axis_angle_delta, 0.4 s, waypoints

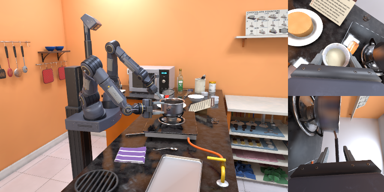R 556 -222 1049, 86 51 -7, -1 15 99, 48. L 479 149 1022, 56 20 -81, 44 -89 8, 73. Base. Camera 747 -1455 1430, -23 94 -24, 97 24 -1

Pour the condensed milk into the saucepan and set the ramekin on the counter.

right position: 0.0 0.0 0.0
left position: -4.6 5.7 -6.8; rotation: 0.50 -0.25 0.83 11.6; gripper: 6.7
